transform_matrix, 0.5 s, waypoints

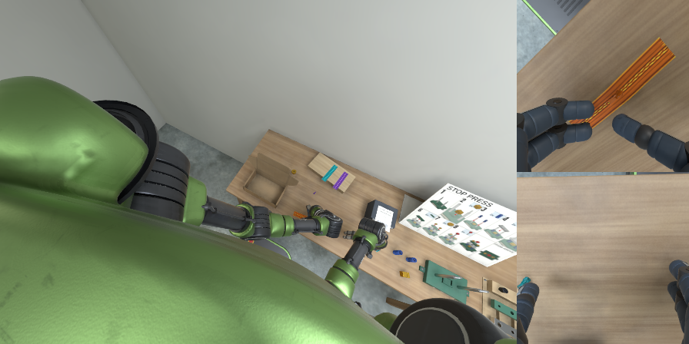R 388 -393 46, 0 -1 -100, -4 100 -1, 126, tips 0 -75 145, 12 74 147, -12 74 147. L 377 -133 27, -1 0 -100, 73 68 0, 16, tips 0 17 130, 12 -16 130, -12 -16 131. Base. Camera 87 27 981, 38 21 -90, 48 -88 0
right matrix: -0.999 -0.045 0.004 0.388 -0.045 0.999 -0.014 -0.393 -0.003 -0.014 -1.000 0.046; gripper: 0.126; thumb: 0.000 -0.075 0.145; index: 0.012 0.074 0.147; middle: -0.012 0.074 0.147
left matrix: -0.682 0.731 -0.005 0.377 0.731 0.682 0.000 -0.133 0.004 -0.004 -1.000 0.027; gripper: 0.016; thumb: 0.000 0.017 0.130; index: 0.012 -0.016 0.130; middle: -0.012 -0.016 0.131
base: 0.000 0.000 0.000

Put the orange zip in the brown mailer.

right thumb: 0.000 -0.076 0.146
left matrix: -0.676 0.737 -0.001 0.381 0.737 0.676 0.000 -0.131 0.001 -0.001 -1.000 0.002; middle: -0.012 -0.016 0.130
